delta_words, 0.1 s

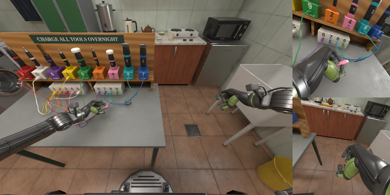R 373 390 337, -43 89 16, 26 -4 96, 16, tips 17 25 107, 17 69 108, 7 43 74, -10 40 66, -21 39 59. L -250 489 380, 78 56 26, 30 2 -95, 3, tips 19 -33 107, 18 -59 109, 6 -45 63, -10 -42 56, -22 -41 51. Base. Head 0 46. Camera 557, 0 72 70, 100 0 0

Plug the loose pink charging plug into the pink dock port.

R right 0t499500500i500500500m500500500r500500500l500500500 L right 1 up 11 away 8 ccw 6 close 3t501484491i504517489m500500500r500499500l501501500 B500500500 E499500
